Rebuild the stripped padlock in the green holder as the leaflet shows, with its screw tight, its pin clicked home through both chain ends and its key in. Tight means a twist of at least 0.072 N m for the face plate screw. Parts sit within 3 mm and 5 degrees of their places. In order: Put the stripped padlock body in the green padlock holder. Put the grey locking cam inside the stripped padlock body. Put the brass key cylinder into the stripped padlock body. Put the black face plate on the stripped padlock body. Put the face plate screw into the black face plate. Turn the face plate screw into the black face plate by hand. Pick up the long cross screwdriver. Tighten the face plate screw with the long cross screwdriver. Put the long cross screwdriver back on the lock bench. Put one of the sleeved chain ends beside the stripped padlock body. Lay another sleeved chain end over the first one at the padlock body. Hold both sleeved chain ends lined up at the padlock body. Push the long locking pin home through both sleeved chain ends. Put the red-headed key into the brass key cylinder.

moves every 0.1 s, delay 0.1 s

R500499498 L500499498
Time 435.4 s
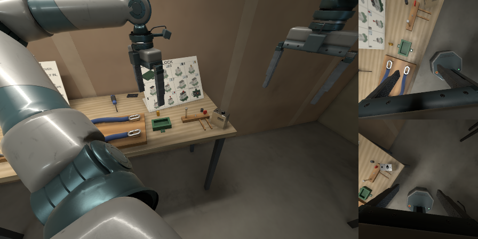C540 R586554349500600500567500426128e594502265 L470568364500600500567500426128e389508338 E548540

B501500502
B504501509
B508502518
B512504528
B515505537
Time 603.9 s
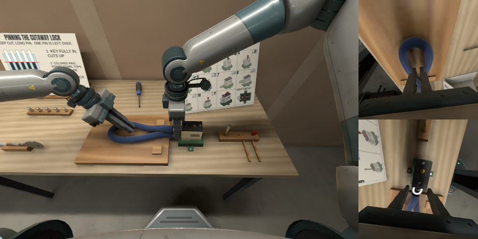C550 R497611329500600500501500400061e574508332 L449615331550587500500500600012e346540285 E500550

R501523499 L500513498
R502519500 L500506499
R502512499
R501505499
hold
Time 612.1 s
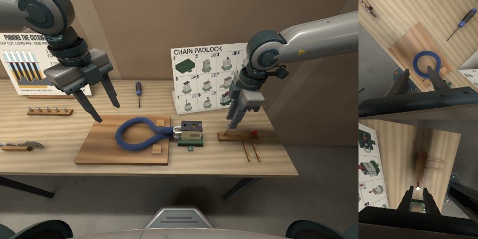C550 R548602331500600500500500400032e626510308 L440581324500600500550500586062e361509294 E500550

hold
hold
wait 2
R499506499
R499512499
R499517499
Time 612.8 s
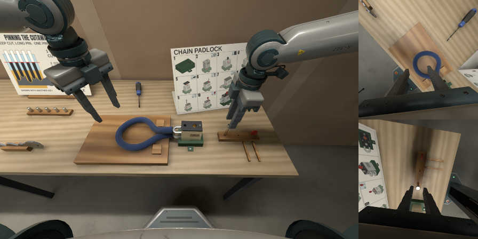C550 R547602331500600500500500400032e626510309 L440581324500600500550500586062e361509294 E500550

R500516499501499500500
R500511499
hold
hold
R500499499500501500467
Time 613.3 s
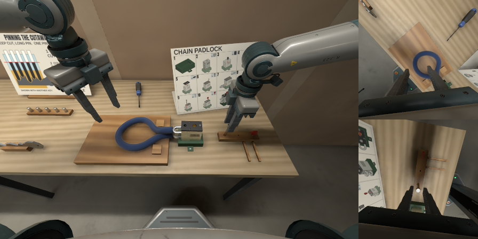C550 R547608331500600500501500400032e625513311 L440581324500600500550500586062e361509294 E500550

hold
hold
hold
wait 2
R500493499
R500486499
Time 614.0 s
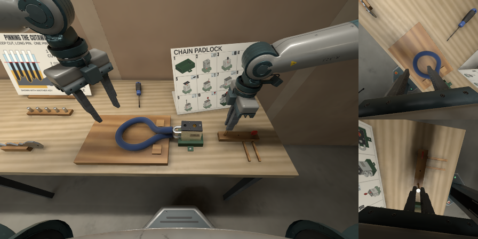C550 R547608331500600500500500400013e625513311 L440581324500600500550500586062e361509294 E500550

R500479499
R500475499e500487493
R500467499e500483491
R499459499e499479489
R492451499e494475491
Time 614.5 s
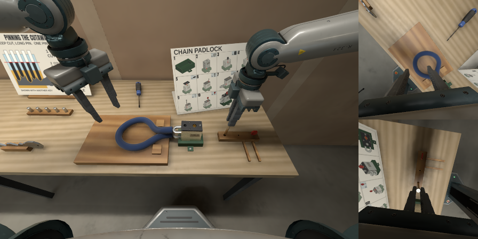C550 R547600331500600500500500400013e626509308 L440581324500600500550500586062e361509294 E500550

R483447498e485471495
R467453497e471470505
R453463497e458471514
R442478497e448476523
R437488497e443480526
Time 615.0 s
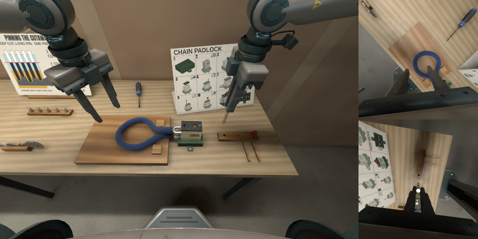C550 R538580331500600500500500400013e618497307 L440581324500600500550500586062e361509294 E500550

R436495496e441485526
R437498495e441489524
R444500496e447493520
R453503496e456497516
R470508497e471502512
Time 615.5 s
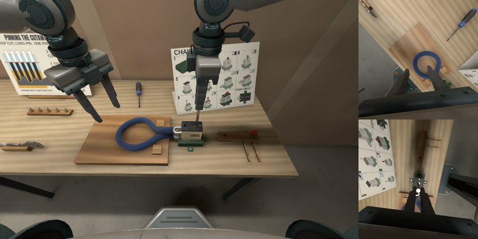C550 R512578329501600500500500400013e593490317 L440581324500600500550500586062e361509294 E500550

R485512498e484505509
R496510499e495506506
R500505499500500501500e499504503
R501501499
hold
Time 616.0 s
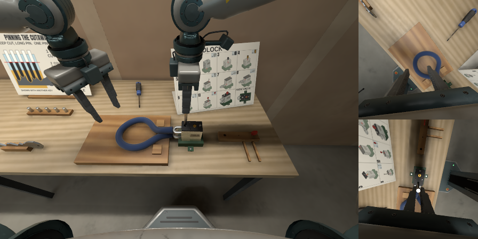C550 R504581329500600500500500400013e585490320 L440581324500600500550500586062e361509294 E500550

hold
R501500499
R501501499
R500503499
R500503499
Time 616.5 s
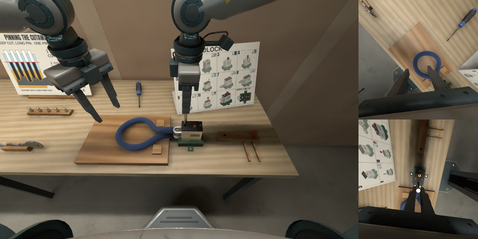C550 R504582329500600500500500400013e585490320 L440581324500600500550500586062e361509294 E500550

R500504499
R501504498
R501504498
R501504499
R501504499
